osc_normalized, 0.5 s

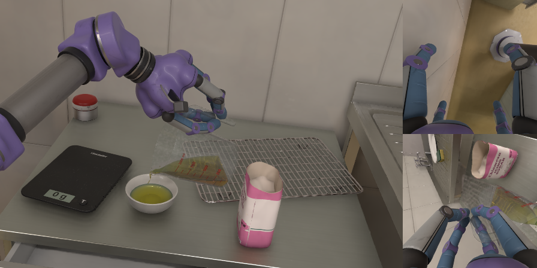R 682 -618 219, 69 -43 -58, 5 83 -56, 9, tips 0 -13 178, 16 1 179, 0 16 178, -13 0 178. L 444 406 267, 0 0 -100, 0 -100 0, 195, tips 0 110 179, 110 0 179, 0 -110 179, -110 0 179. Camera -7 -1020 616, 74 46 -49, 57 -82 10

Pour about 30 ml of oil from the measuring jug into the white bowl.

[-0.015, 0.013, 0.007, -0.020, -0.023, -0.001, 1.00, 0.000, 0.000, 0.000, 0.000, 0.000, 0.000, 0.000, 0.000, 0.000, 0.000, 0.000, 0.000, 0.000, 0.000, 0.000, 0.000, 0.000, 0.000, -1.00, 0.000, 0.000, 0.000, 0.000, 0.000, 0.000, 0.000, 0.000, 0.000, 0.000, 0.000, 0.000]
